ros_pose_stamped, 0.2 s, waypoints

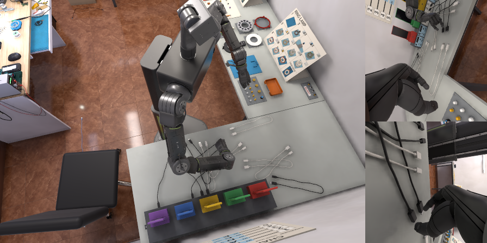R 354 -123 815, 25 53 -81, -91 42 0, 16, tips 13 20 105, 13 59 106, 6 37 62, -8 33 55, -18 32 50. L 336 257 968, 39 18 -90, -42 91 0, 16, tips 13 -19 105, 13 -59 105, 5 -36 62, -8 -34 55, -18 -33 50. Base. Camera 278 -554 2103, -16 34 -93, 91 40 -1
right_pose: {position: {x: 0.3536, y: -0.1228, z: 0.8149}, orientation: {x: -0.512, y: 0.801, z: 0.167, w: 0.260}}
right_gripper: {position: 0.0159}
right_thumb: {thumb_x: 0.0128, thumb_y: 0.0195, thumb_z: 0.1048}
right_index: {index_x: 0.0126, index_y: 0.0594, index_z: 0.1055}
right_middle: {middle_x: 0.0056, middle_y: 0.0367, middle_z: 0.0619}
right_ring: {ring_x: -0.0080, ring_y: 0.0335, ring_z: 0.0551}
right_little: {little_x: -0.0175, little_y: 0.0324, little_z: 0.0499}
left_pose: {position: {x: 0.3362, y: 0.2566, z: 0.9681}, orientation: {x: -0.212, y: 0.952, z: 0.048, w: 0.214}}
left_gripper: {position: 0.0157}
left_thumb: {thumb_x: 0.0129, thumb_y: -0.0194, thumb_z: 0.1048}
left_index: {index_x: 0.0128, index_y: -0.0591, index_z: 0.1054}
left_middle: {middle_x: 0.0052, middle_y: -0.0364, middle_z: 0.0621}
left_ring: {ring_x: -0.0082, ring_y: -0.0339, ring_z: 0.0552}
left_little: {little_x: -0.0180, little_y: -0.0332, little_z: 0.0501}
base: {forward: 0.0000, left: 0.0000, turn_left: 0.000}

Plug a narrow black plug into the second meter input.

right_pose: {position: {x: 0.3540, y: -0.1247, z: 0.7944}, orientation: {x: -0.509, y: 0.804, z: 0.166, w: 0.260}}
right_gripper: {position: 0.0152}
right_thumb: {thumb_x: 0.0126, thumb_y: 0.0196, thumb_z: 0.1047}
right_index: {index_x: 0.0126, index_y: 0.0593, index_z: 0.1055}
right_middle: {middle_x: 0.0055, middle_y: 0.0362, middle_z: 0.0619}
right_little: {little_x: -0.0174, little_y: 0.0324, little_z: 0.0501}
left_pose: {position: {x: 0.3362, y: 0.2565, z: 0.9681}, orientation: {x: -0.212, y: 0.952, z: 0.048, w: 0.214}}
left_index: {index_x: 0.0125, index_y: -0.0587, index_z: 0.1050}
left_middle: {middle_x: 0.0048, middle_y: -0.0367, middle_z: 0.0617}
left_ring: {ring_x: -0.0083, ring_y: -0.0338, ring_z: 0.0551}
left_little: {little_x: -0.0178, little_y: -0.0332, little_z: 0.0496}
